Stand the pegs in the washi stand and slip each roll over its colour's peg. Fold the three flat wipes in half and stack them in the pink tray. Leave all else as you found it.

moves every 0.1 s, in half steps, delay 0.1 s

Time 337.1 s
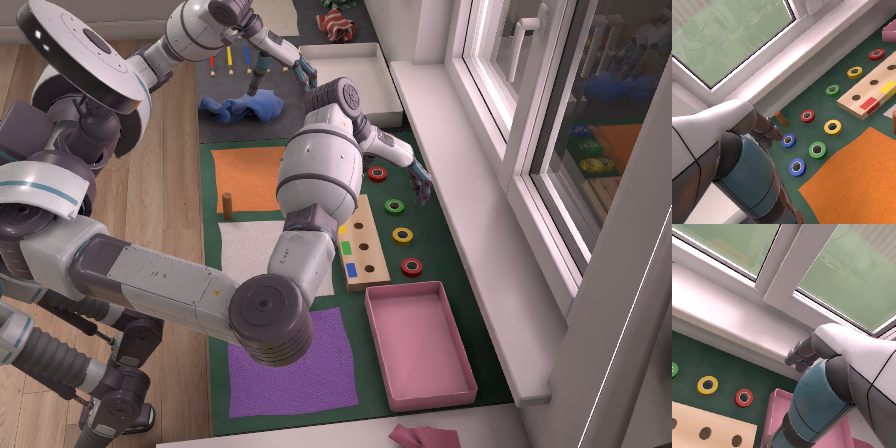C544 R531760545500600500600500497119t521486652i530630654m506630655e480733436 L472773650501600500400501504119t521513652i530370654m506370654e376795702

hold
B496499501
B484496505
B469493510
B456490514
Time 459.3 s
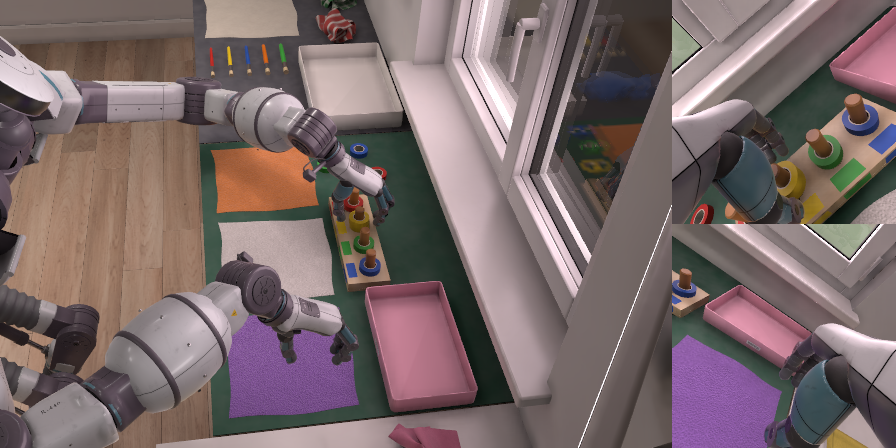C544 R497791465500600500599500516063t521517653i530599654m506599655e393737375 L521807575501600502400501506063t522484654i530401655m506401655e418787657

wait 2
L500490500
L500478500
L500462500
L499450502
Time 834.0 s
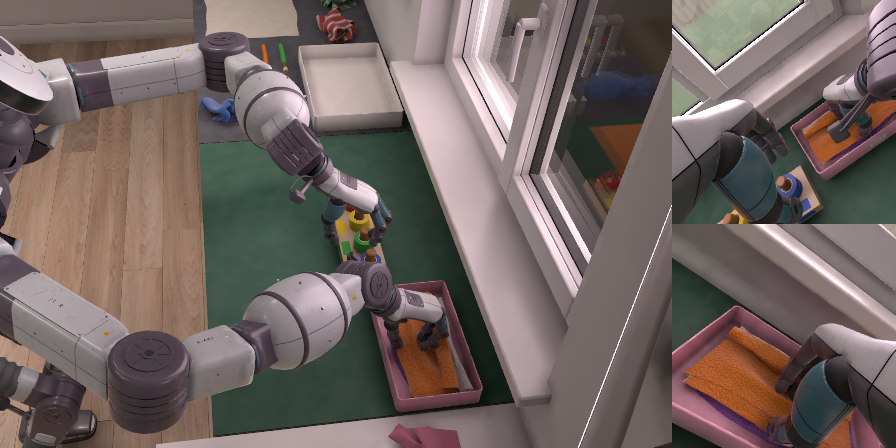C544 R549816494506600501598494517032t521523653i530575655m505575655e436742413 L515779530504600500400504494059t521482653i530402655m506402654e441743635

R500488500
R500480500501500498500
R501476498
R501474496501500496500e492484491
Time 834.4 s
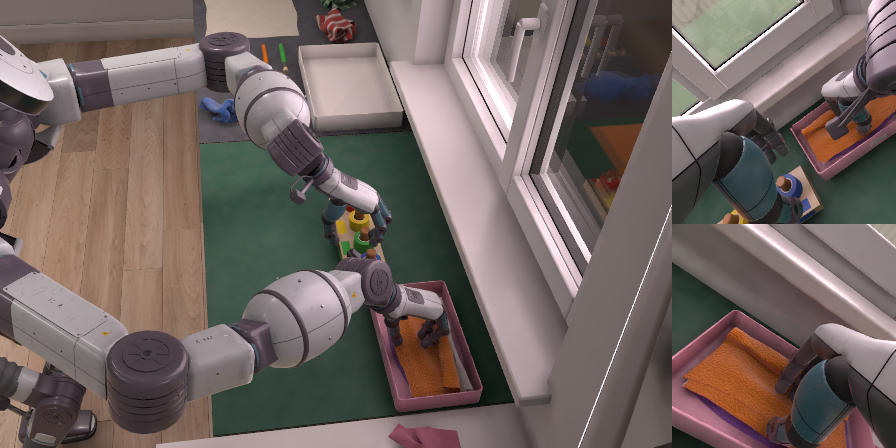C544 R549813494507600501598493517032t522523653i530575654m505575654e436741412 L515779530504600500400504494059t521482653i530402655m506402654e441743635

R504474493502500492500
R505474491500500492500
R503478490500500494500
R504478493502500492500
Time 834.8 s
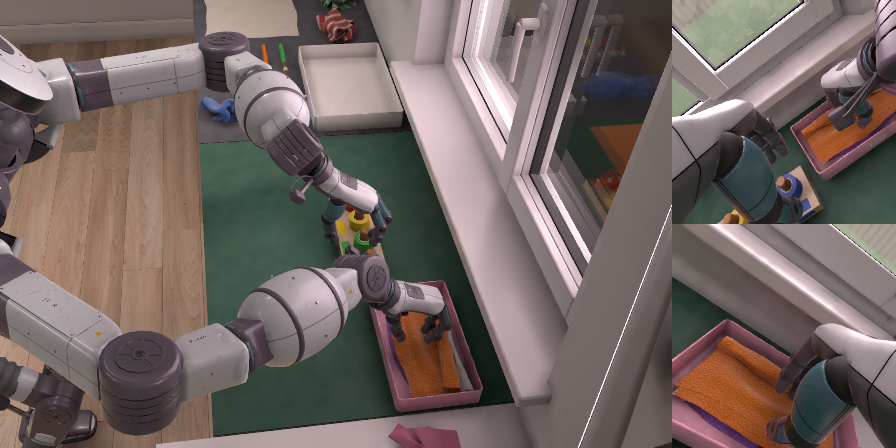C544 R550807492512599502598488517032t522523653i530575654m505575654e434738410 L515779530504600500400504494059t521482653i530402655m506402654e441743635

R504478493502500492500
R502480492502500494500
R502482492500500494500
R501490496
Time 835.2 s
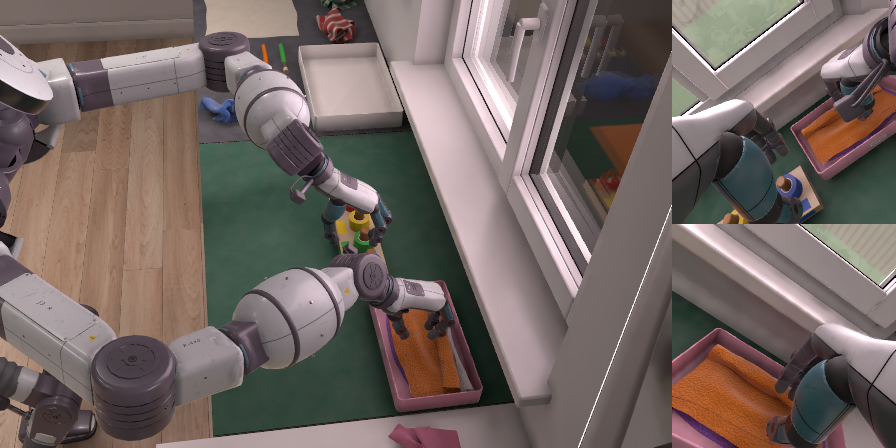C544 R551803491517599503597483516032t522523653i530575654m505575654e432738407 L515779530504600500400504494059t521482653i530402655m506402654e441743635

hold
hold
hold
R504504493501500498500t500507500
R507506485501500496500t500510500
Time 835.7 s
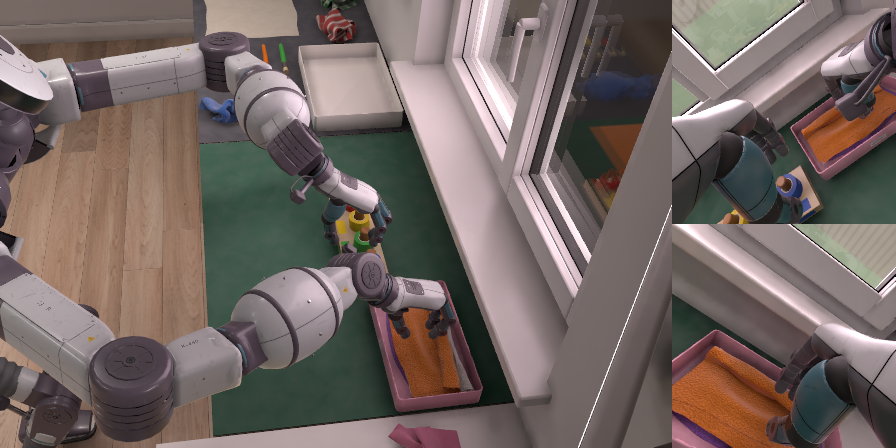C544 R551802491518598503597482516032t522523653i530575654m505575654e432738407 L515779530504600500400504494059t521482653i530402655m506402654e441743635

R506508481502500494500t500512500e493504489
R506508481502500494500t500512500e491500489
R508508481502500494500t500502500i500499500m501499500e491506489
R508508481502500494500t500505499i500496499m501497499
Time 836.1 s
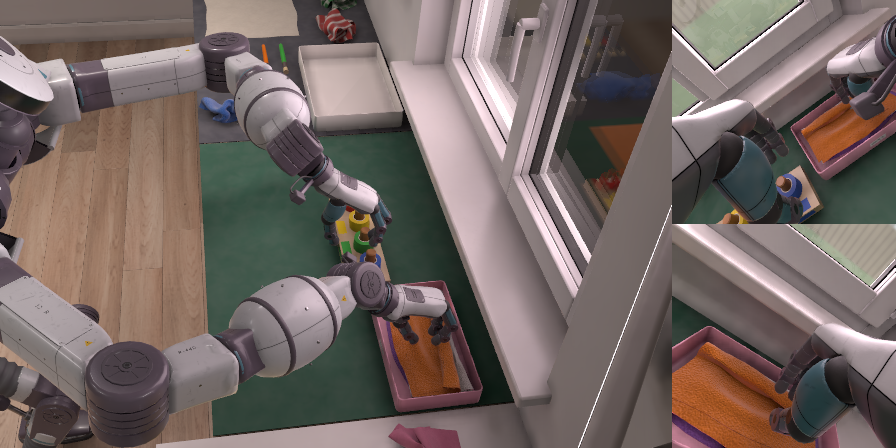C544 R553804487522598504596478516018t522537653i530575654m505575654e430739405 L515779530504600500400504494059t521482653i530402655m506402654e441743635

R508512481502500494500t499502500i500501500m501500500
R510508480500500494500t500501500i500501500m500501500
R508508480500500494500t500506499i500497499m500499500
R508508481502500494500t500501500i500501500m499501500
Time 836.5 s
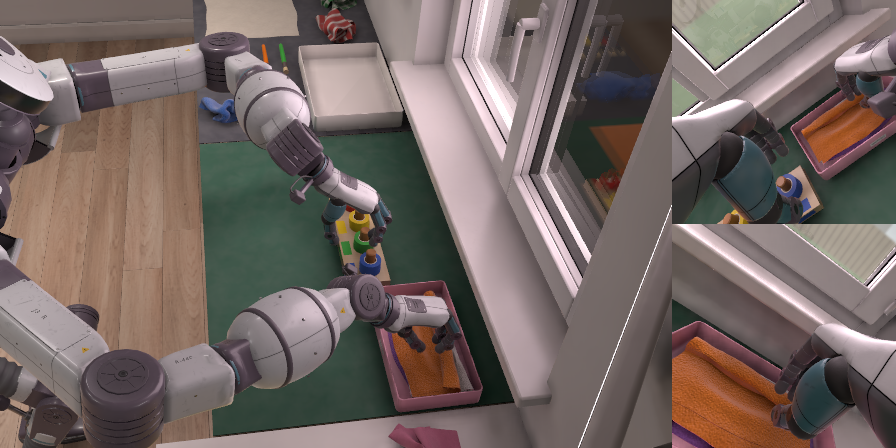C544 R555806483526597504595474516015t521539653i530574654m506574654e429742403 L515779530504600500400504494059t521482653i530402655m506402654e441743635

R508508481502500494500t500501500i500501500m499500500
R508510481500500494500t500505499i500497500m500498500
R508512481500500494500t501512497i500492498m500496499
R507516485502500494500t500498501i500502501m500501501
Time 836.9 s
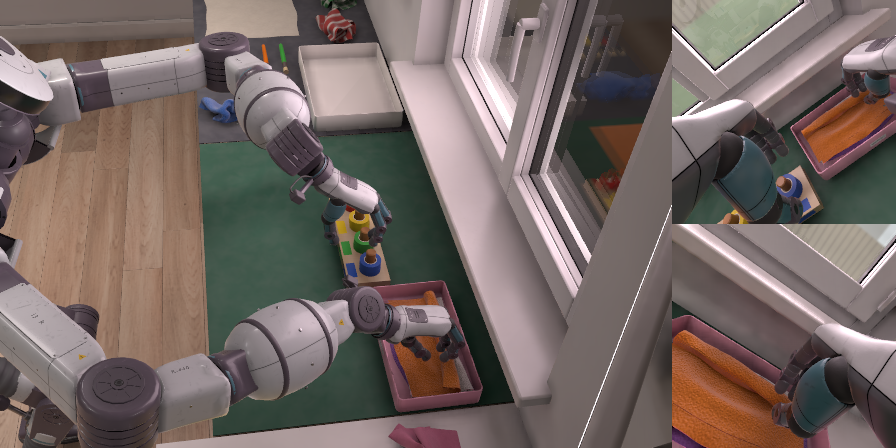C544 R557807479530595505594470516008t522544652i530571654m506573654e427744401 L515779530504600500400504494059t521482653i530402655m506402654e441743635

R506518487t499495502m500503501
R505520489501500498500
R507518492501500496500m500501500e500508500
R507520492t500499500
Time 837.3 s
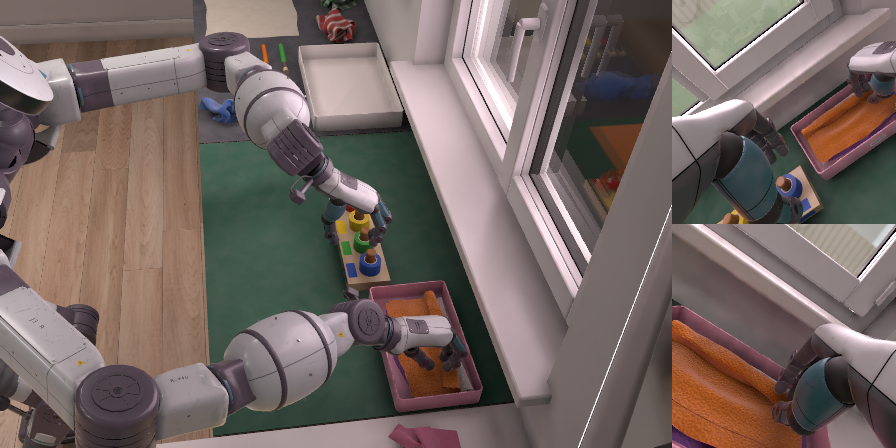C544 R558811476532595506593468516013t521542653i530574655m506575655e427747401 L515779530504600500400504494059t521482653i530402655m506402654e441743635

R511516493501500498500
R516510496499500498500
R519502500
R520498502
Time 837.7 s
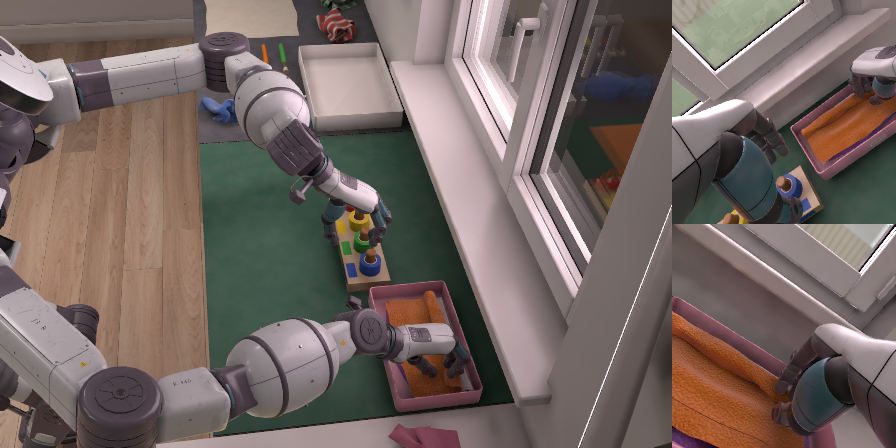C544 R561814475534594506593466516013t521541653i530575655m506575655e428748402 L515779530504600500400504494059t521482653i530402655m506402654e441743635

R520494502501500498500
R520492502501500496500
R517488499501500496500
R515484500501500496500
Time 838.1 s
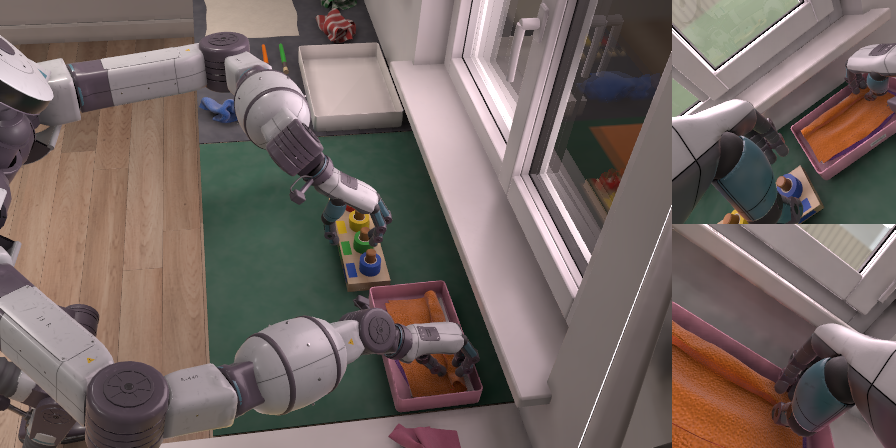C544 R566813475535593506592464516013t521541653i530575655m506575655e430748404 L515779530504600500400504494059t521482653i530402655m506402654e441743635

R506480502500500500500
R500478500499500504500e503476503
R496476499498500506500e505472504
R496478501500500506500e503472503
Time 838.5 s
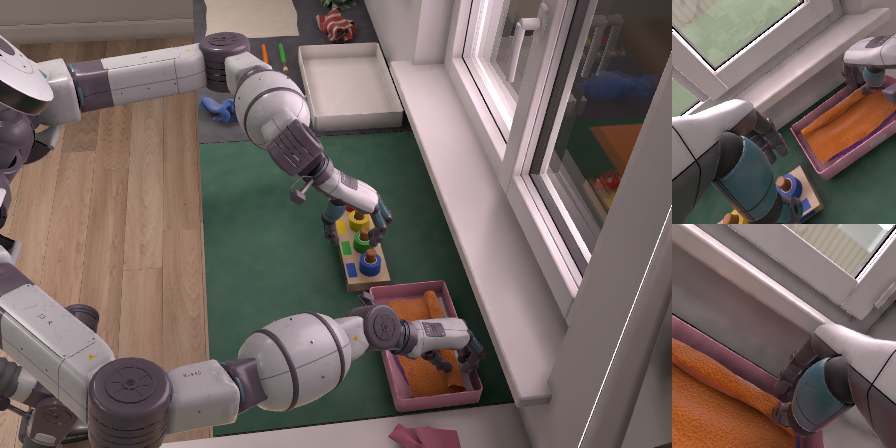C544 R567808475534594506592465516013t521541653i530575655m506575655e430744405 L515779530504600500400504494059t521482653i530402655m506402654e441743635

R494480498500500506500e500476500
R495478496498500506500e500480500
R491480495498500508500
R489480495498500506500
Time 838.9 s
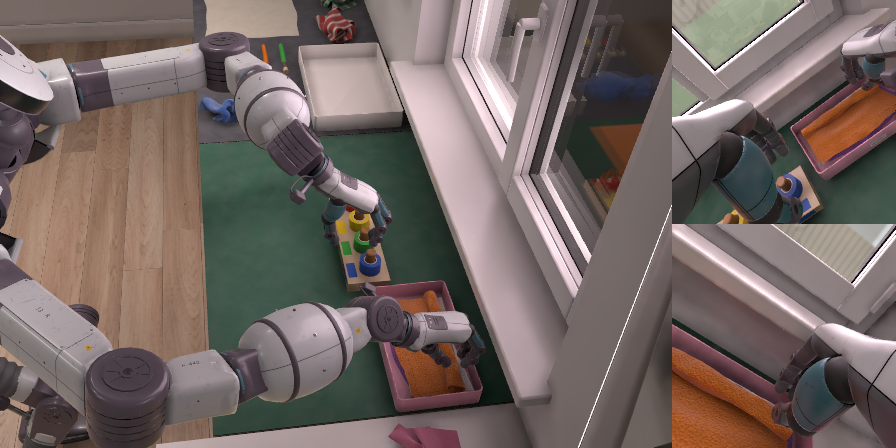C544 R565804475530595505594469516013t521541653i530575655m506575655e430740405 L515779530504600500400504494059t521482653i530402655m506402654e441743635

R488482492500500506500
R488484492500500506500
R488482492498500506500
R488482492498500506500
